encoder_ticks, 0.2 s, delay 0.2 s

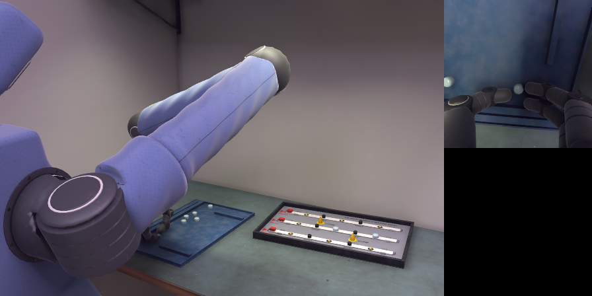R joints 112 13 -114 113 -66 12 13, 641 58 10, 0 -1 -100, -100 10 0, 22, tips 0 -23 158, 15 21 160, -15 21 160. Torso joints 539. Base. Camera -411 -719 635, 86 44 -26, 44 -90 -3
3319,2201,752,3330,1301,2188,2194,22,0,-23,158,15,21,160,-15,21,160,539,0,0,2048

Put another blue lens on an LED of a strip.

3319,2201,752,3330,1302,2188,2194,12,0,-19,158,15,16,160,-15,16,160,539,0,0,2048
